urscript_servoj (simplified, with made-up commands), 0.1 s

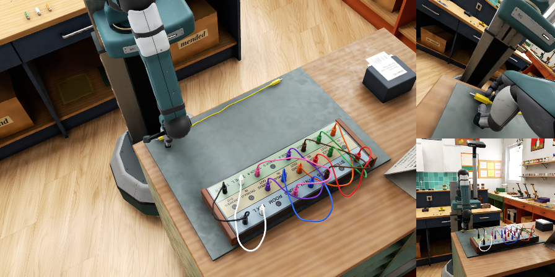R joints 1 52 106 61 -165, 399 -27 5, -3 -15 -99, -98 21 0, 13, tips 18 27 106, 17 67 108, 7 43 75. Torso joints 706. Base. Camera 1245 -135 1147, -56 16 -81, 38 92 -7
servoj([0.0102, 0.8994, 1.8463, 1.0580, -2.8845])
rq_move(221)
set_thumb([0.018, 0.027, 0.106])
set_index([0.017, 0.067, 0.108])
set_middle([0.007, 0.043, 0.075])
set_torso([0.706])
set_base([0.000, 0.000, 0.0000])

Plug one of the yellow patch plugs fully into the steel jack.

servoj([0.0084, 0.8984, 1.8479, 1.0559, -2.8838])
rq_move(226)
set_thumb([0.018, 0.030, 0.106])
set_index([0.018, 0.064, 0.108])
set_base([0.000, 0.000, -0.0002])
